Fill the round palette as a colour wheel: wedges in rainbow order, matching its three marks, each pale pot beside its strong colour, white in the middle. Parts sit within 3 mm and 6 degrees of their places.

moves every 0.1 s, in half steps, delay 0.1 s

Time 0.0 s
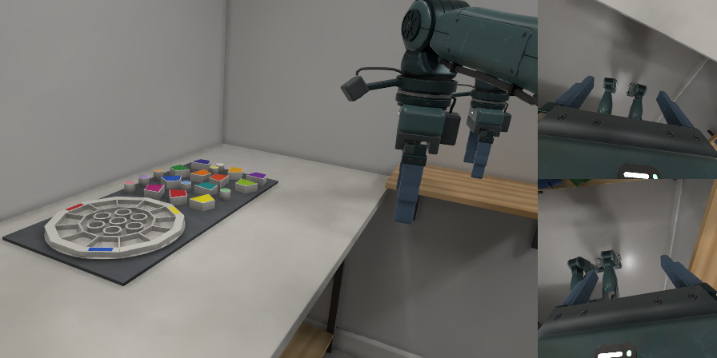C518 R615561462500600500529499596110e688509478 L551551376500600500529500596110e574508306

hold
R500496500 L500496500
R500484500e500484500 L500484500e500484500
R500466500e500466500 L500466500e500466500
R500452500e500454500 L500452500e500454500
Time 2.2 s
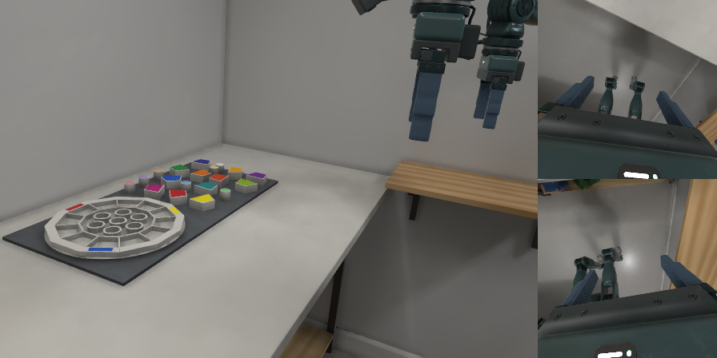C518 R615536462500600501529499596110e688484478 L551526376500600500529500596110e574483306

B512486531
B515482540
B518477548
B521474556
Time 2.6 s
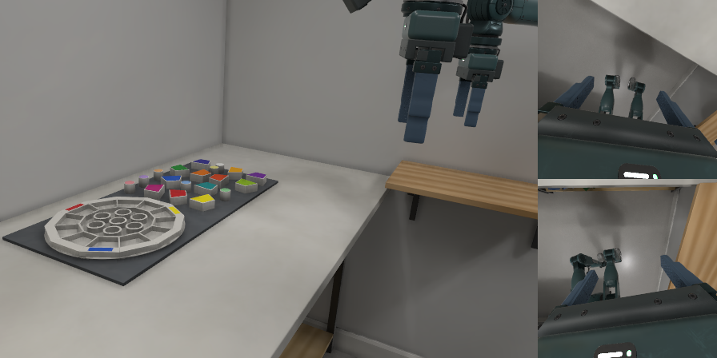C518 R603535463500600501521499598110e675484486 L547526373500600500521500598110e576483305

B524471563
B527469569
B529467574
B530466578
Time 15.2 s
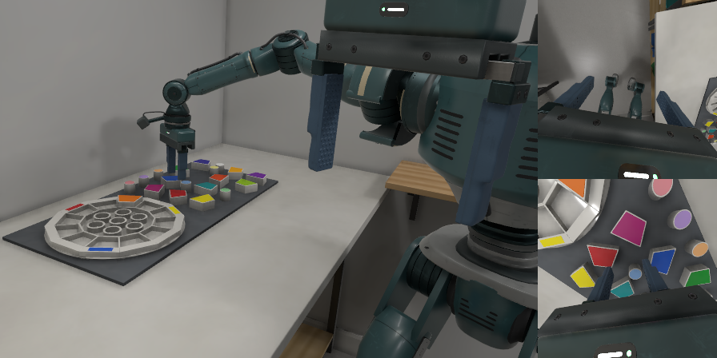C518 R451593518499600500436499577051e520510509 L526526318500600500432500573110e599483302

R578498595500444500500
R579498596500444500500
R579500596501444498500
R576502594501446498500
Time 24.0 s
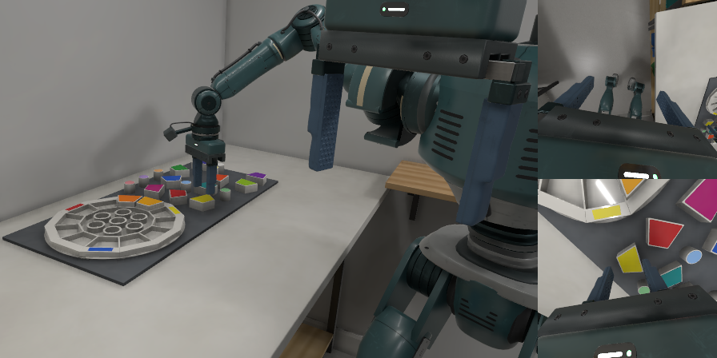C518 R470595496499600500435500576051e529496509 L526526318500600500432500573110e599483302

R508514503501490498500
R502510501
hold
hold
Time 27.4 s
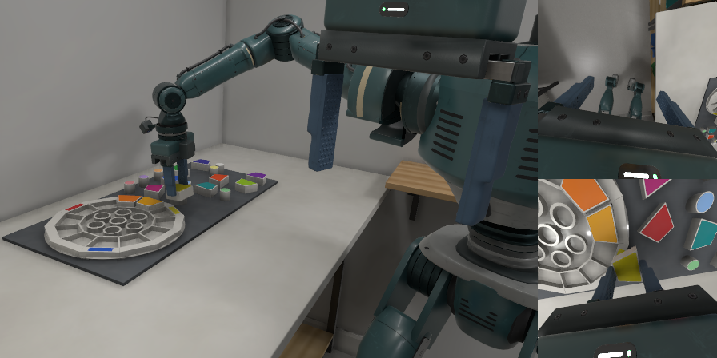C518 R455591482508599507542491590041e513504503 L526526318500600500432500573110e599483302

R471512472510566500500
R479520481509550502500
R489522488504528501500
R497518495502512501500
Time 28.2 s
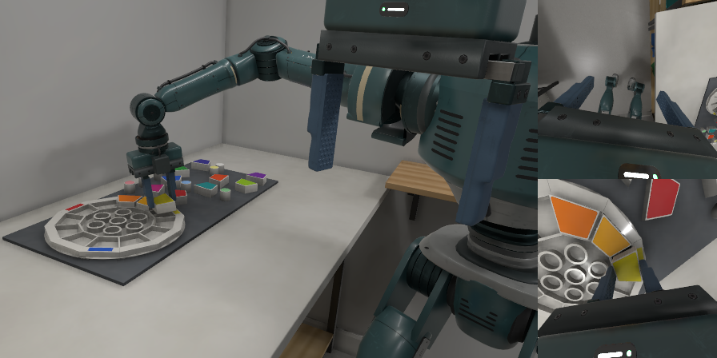C518 R448597475511599509582486556041e505515499 L526526318500600500432500573110e599483302

hold
R501500498
R501502498
R501506498
R500510497
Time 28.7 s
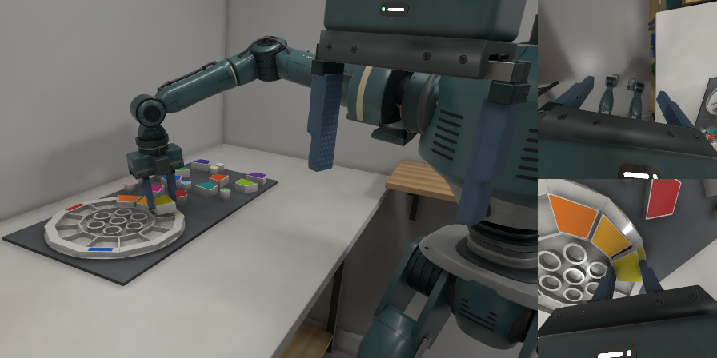C518 R448597475511599509582486556041e505515499 L526526318500600500432500573110e599483302

R495508496
R494504495498500503500
R497508498490498513500
R503514500485500522500
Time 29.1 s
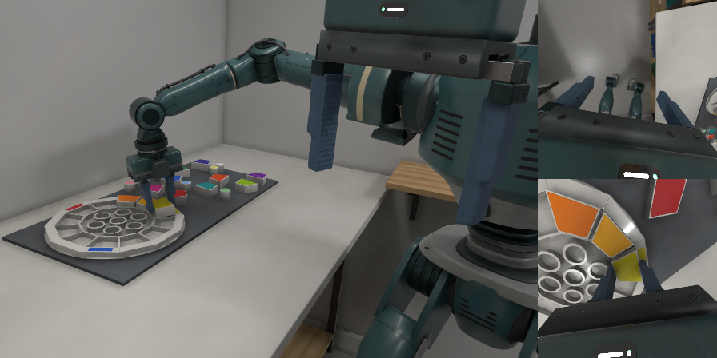C518 R448599475510599508582487556041e505516499 L526526318500600500432500573110e599483302

R504524501488500516500
R504534501
R502532501
R502526501
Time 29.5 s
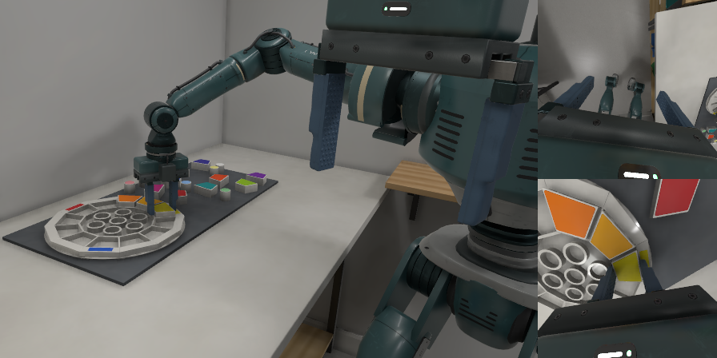C518 R448602475499600501582500557041e508510500 L527526317500600500432500573110e599483302

hold
hold
R501526498500500500500
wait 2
R502514501
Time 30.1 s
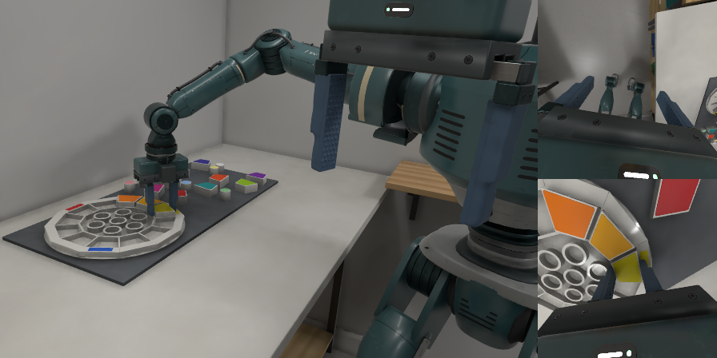C518 R448602475499600501582500557041e507511500 L527526317500600500432500573110e599483302

R502504501
R500500500
R500500500500500500510
R500498500500500500509
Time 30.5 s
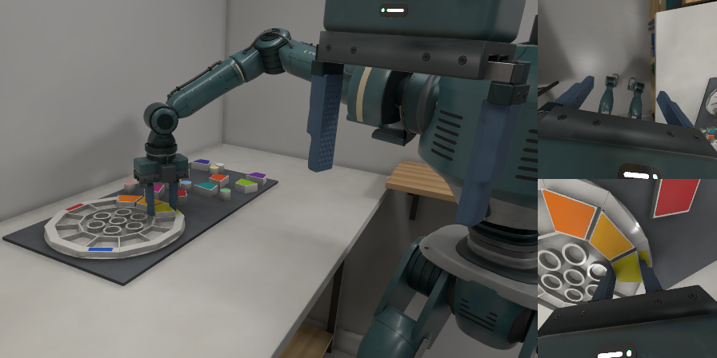C518 R448602475499600501582500557041e508510501 L526526318500600500432500573110e599483302

hold
hold
R500496500
R502478501
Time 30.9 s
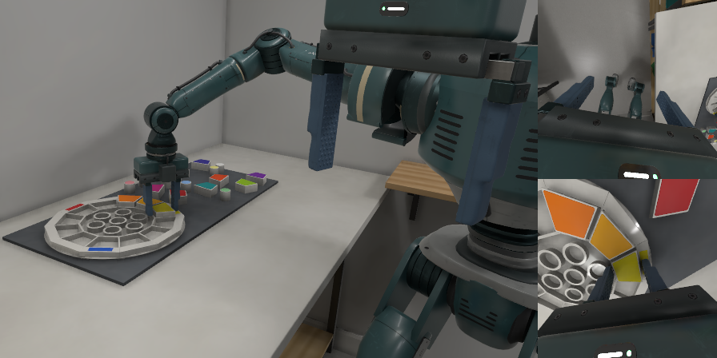C518 R448602475499600501582500557050e508510501 L526526318500600500432500573110e599483302

R503458505
R515456520500496500500
R531470538500492500500
R553486565500488500500
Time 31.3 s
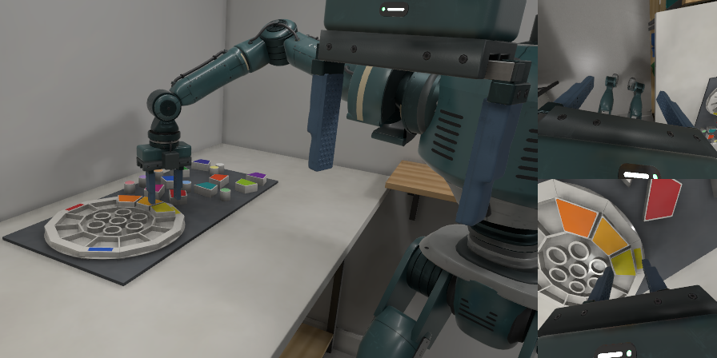C518 R450594478499600501581500558050e510505502 L526526317500600500432500573110e599483302

R570496586498486499500
R578498598498484499500e565454521
R581500600498484499500e569466522
R583500602500482500500
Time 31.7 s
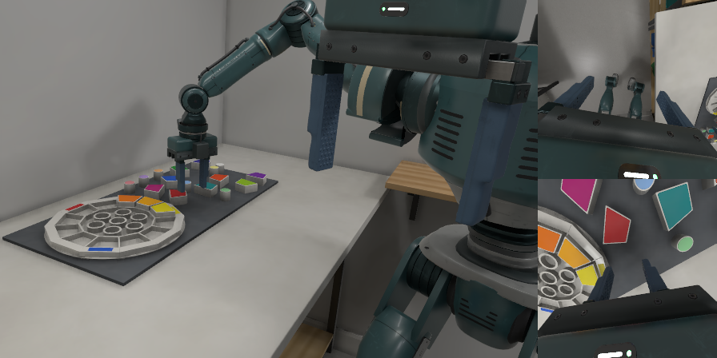C518 R464593496499600501575500566050e522494505 L526526318500600500432500573110e599483302

R581500600500482500500
R580500602500482500500
R578502601500482497500
R573508591501484498500
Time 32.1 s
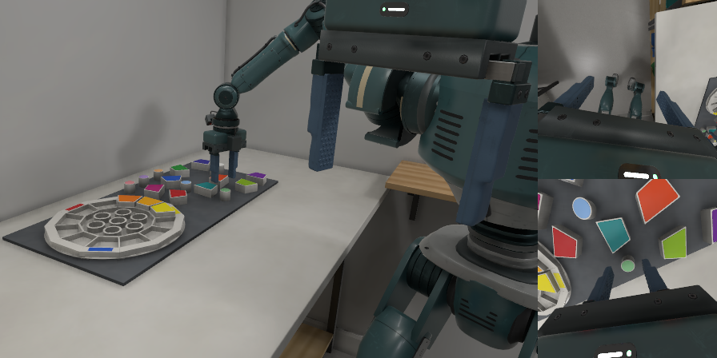C518 R482593517499600500566501575050e537490509 L526526318500600500432500573110e599483302

R563512578500486500500
R540516552500490500500
R520518529
R507514511501498498500
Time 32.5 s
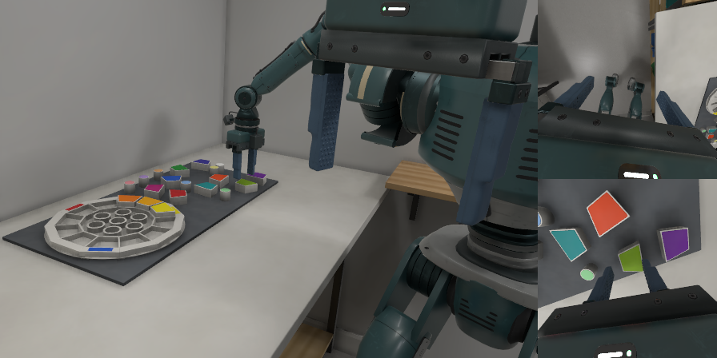C518 R493596531500600499559501581050e547492513 L526526318500600500432500573110e599483302

R503510502
hold
R498502499
hold
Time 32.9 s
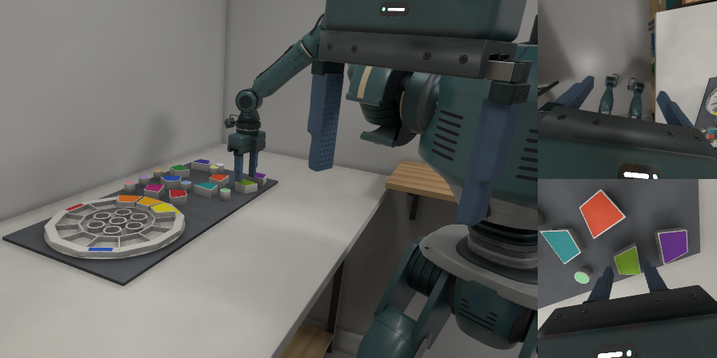C518 R494598532500600500559500581050e546493513 L526526318500600500432500573110e599483302

hold
R500512500
R499524502500502500500
R499526502
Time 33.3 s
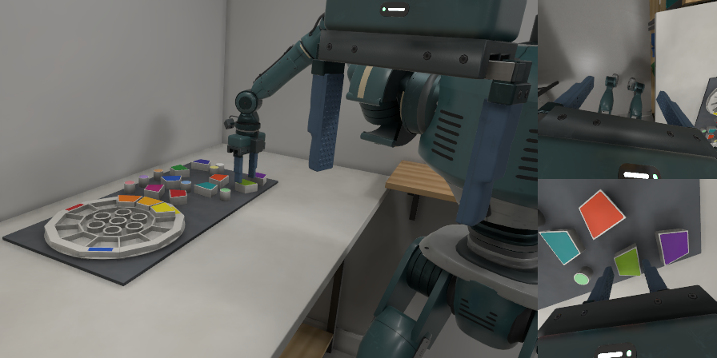C518 R494599532500600500559500581050e546494513 L526526317500600500432500573110e599483302

R499520502500500500460
R500510500500500500460
R500502500500500500460
R500500500500500500490
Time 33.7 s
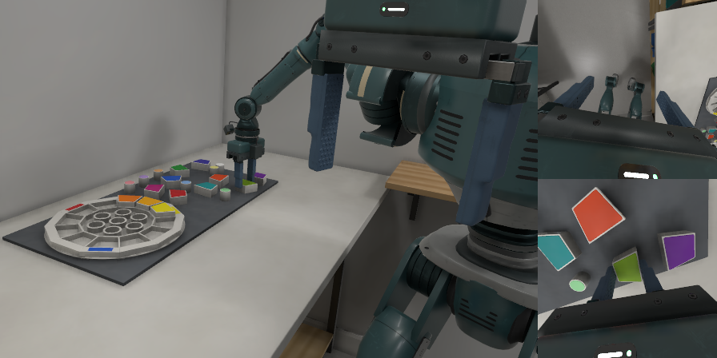C518 R494603532500600500559500580041e544496514 L526526318500600500432500573110e599483302

R500500500500500500490
R500500500500500500490
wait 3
R500480500
R500460497
R493450487500506500500
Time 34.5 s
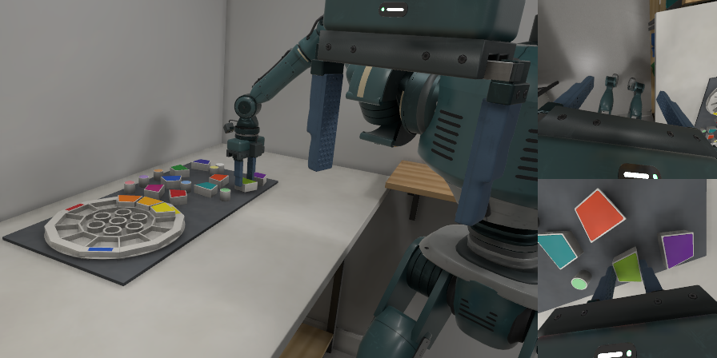C518 R493600532500600500559500580041e545496514 L526526318500600500432500573110e599483302

R482454468501512498500
R464468439501522496500
R450482415499530494500
R440494396501538493500
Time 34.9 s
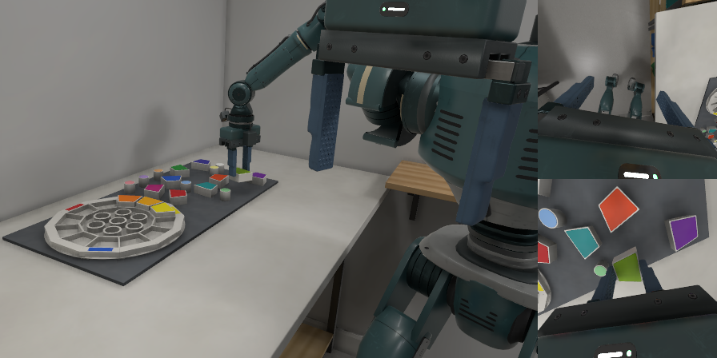C518 R488592523502600501568498573041e544489511 L526526318500600500432500573110e599483302

R435498389502540494500
R434500387504542495500
R436500388504542495500
R433500388505542494500
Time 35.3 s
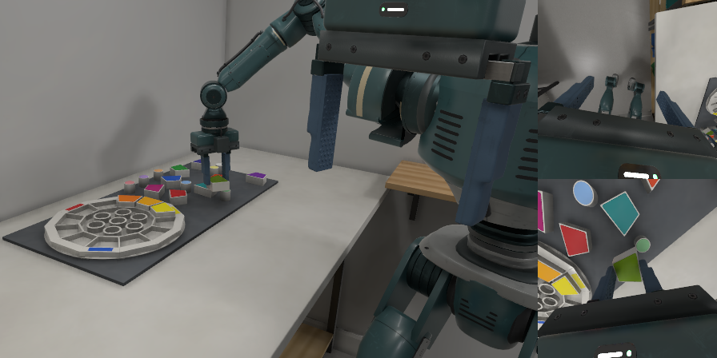C518 R474591500506600502586494551041e529487505 L526526318500600500432500573110e599483302

R430500388505540494500
R430500388504540495500
R433502391504540495500
R444510407504534498500
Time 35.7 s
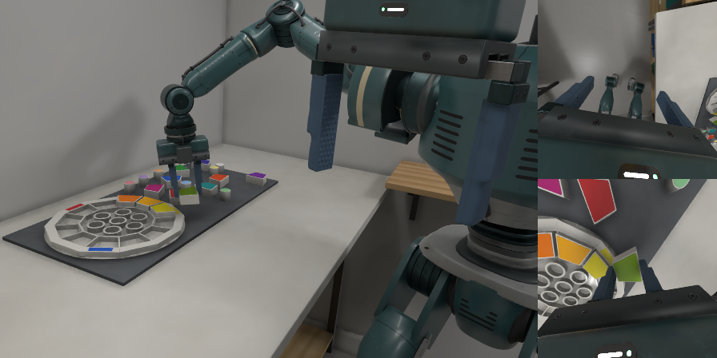C518 R460591476511599503596489524041e514495500 L526526318500600500432500573110e599483302

R456518430503526500500
R472520458502516501500
R487518482500508500500
R497512495
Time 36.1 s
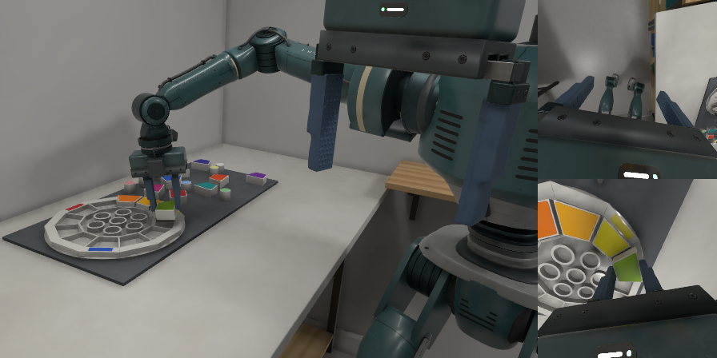C518 R453595463513599503599487508041e504510497 L526526318500600500432500573110e599483302

R500508500
R500504500
hold
hold
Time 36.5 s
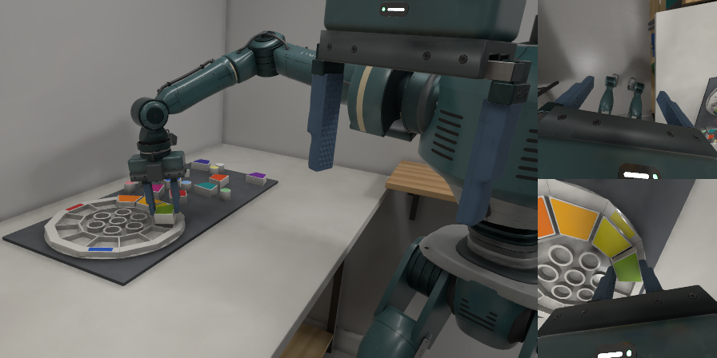C518 R452597463513599502599487507041e504512497 L526526318500600500432500573110e599483302

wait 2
R498500499498498499500
R497504498
R497508498
R496506499
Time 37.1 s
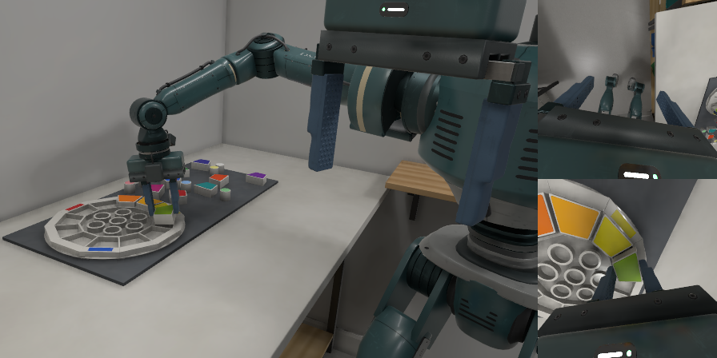C518 R452597463513599502599486508041e504513497 L526526318500600500432500573110e599483302

R493506499499500504500
R496508499499500517500
R503516500499500527500
R503524500498500522500
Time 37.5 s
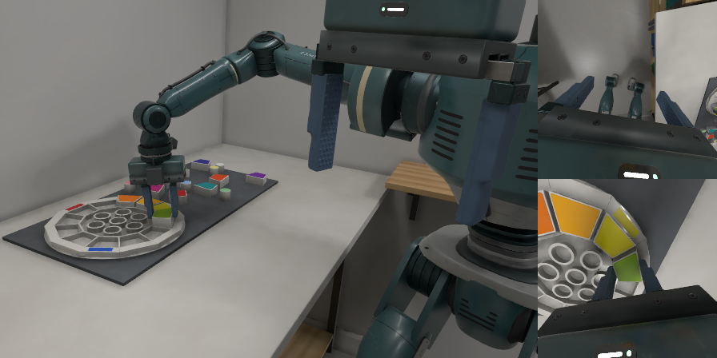C518 R451599463506600501599494508041e504512497 L526526318500600500432500573110e599483302

R503534500
R503532500
R503526500
hold
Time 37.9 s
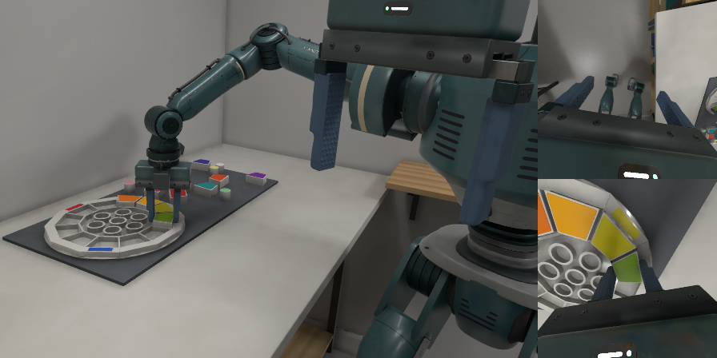C518 R452602463499600501600501509041e505508498 L527526317500600500432500573110e599483302

hold
hold
R502512501
R502504501500500500500
R502500501
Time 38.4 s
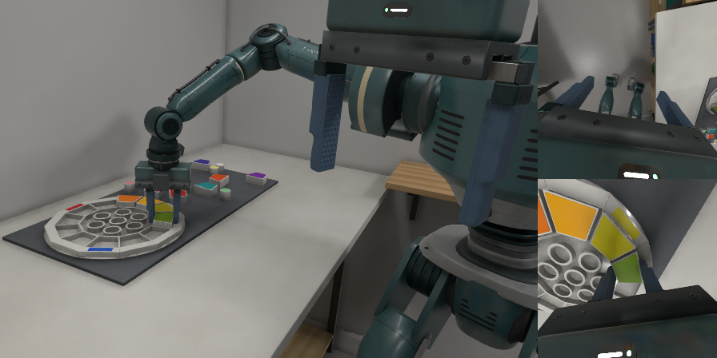C518 R452602463499600501600501509041e505508497 L527526317500600500432500573110e599483302

R500500500500500500510
R500498500
hold
hold
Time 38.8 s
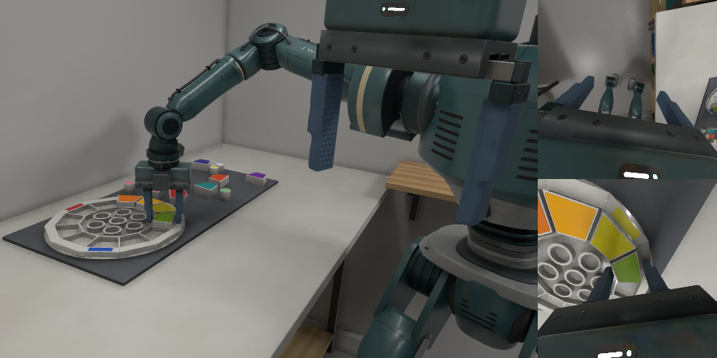C518 R452602463499600501600501508051e505508498 L526526318500600500432500573110e599483302

R500498500
R502484501
R502470507500498500500
R507462523500488500500
R514464547500478500500
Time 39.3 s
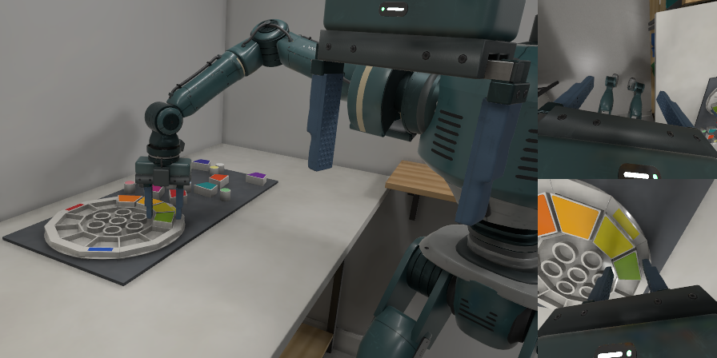C518 R452599463499600501600501509051e506505498 L526526318500600500432500573110e599483302

R522474581500462500500
R531486609498450499500
R534494624498442499500
R536498628500440500500
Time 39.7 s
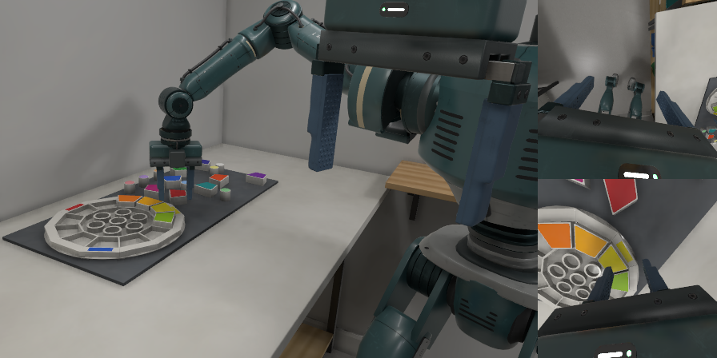C518 R456593479499600501594501533051e514495500 L526526317500600500432500573110e599483302

R535500630500438500500
R536502628500440500500
R532508617501444498500
R528514599501452498500
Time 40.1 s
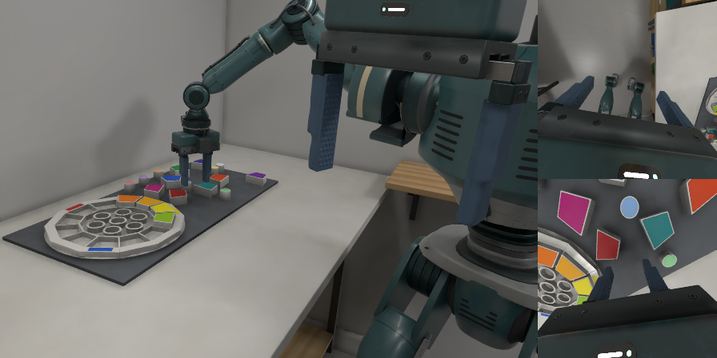C518 R464592506499600500572501569051e524493505 L526526318500600500432500573110e599483302

R517520565500468500500
R510520536500482500500
R504514514
R500508503
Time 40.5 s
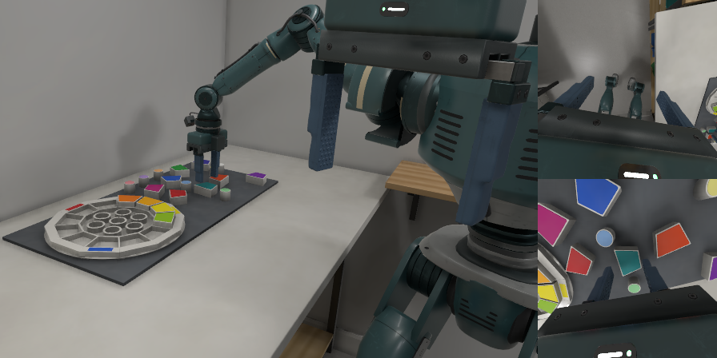C518 R468596521500600499553501585051e527497509 L526526318500600500432500573110e599483302

hold
R500502500
hold
hold
R500512500
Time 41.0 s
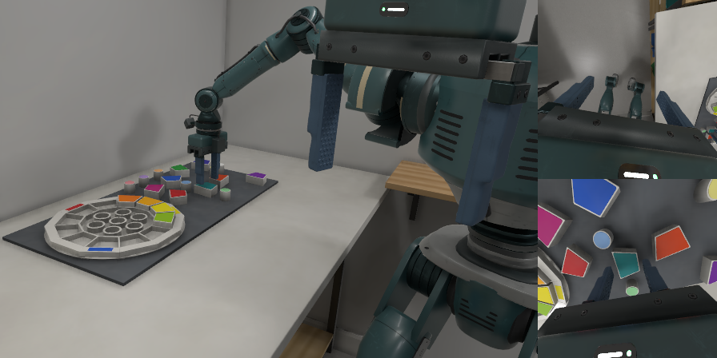C518 R468597521500600500552500585051e527498509 L526526318500600500432500573110e599483302

R500524500
R498528499
R501522498500500500460
R501510498500500500460
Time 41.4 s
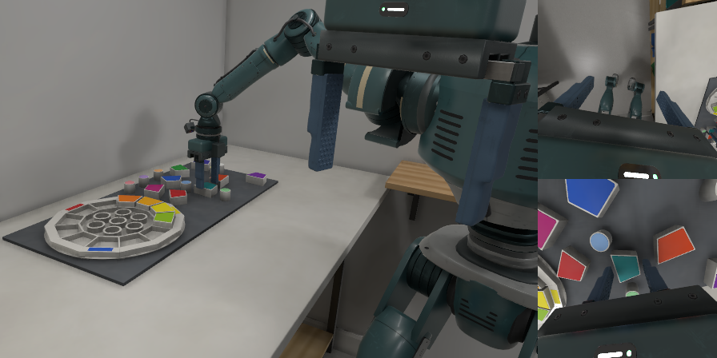C518 R468601522500600500552500585051e525500509 L526526318500600500432500573110e599483302

R500502500500500500460
R500500500500500500460
R500500500500500500490
R500500500500500500490
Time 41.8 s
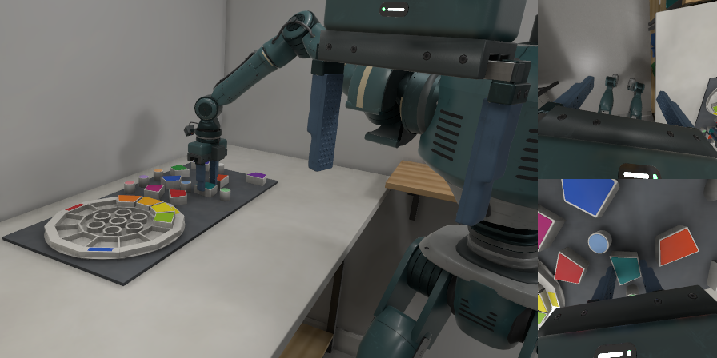C518 R468602521500600500552500585041e525500509 L526526318500600500432500573110e599483302

R500500500501500498490
hold
R500500500500500500500
hold
hold
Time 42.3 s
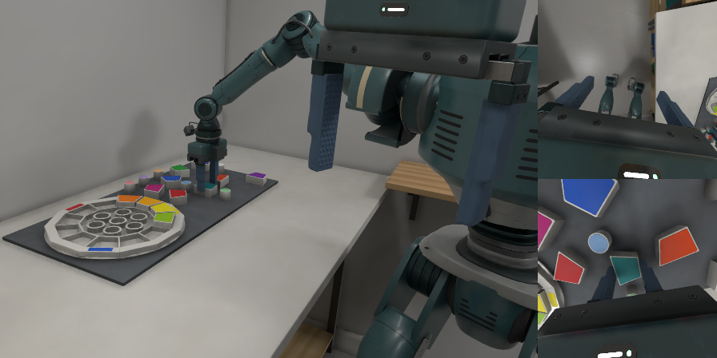C518 R468602521500600500552500585041e524500509 L526526317500600500432500573110e599483302

R500480500
R500462497
R495452483500494500500
R489456463498484499500
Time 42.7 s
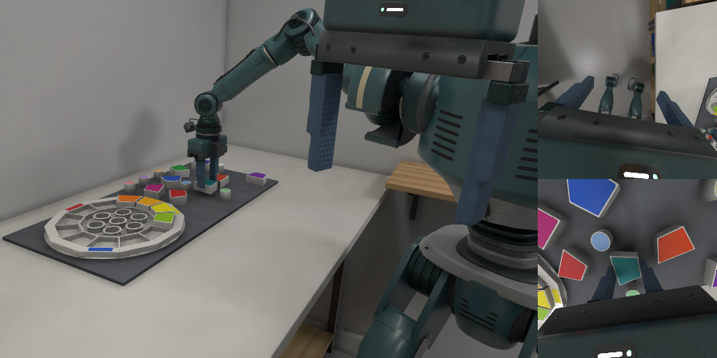C518 R468598521500600500552500585041e526498509 L526526318500600500432500573110e599483302

R475466429497470498500
R465480396496458499500
R459492375494448498500
R455496367493444499500
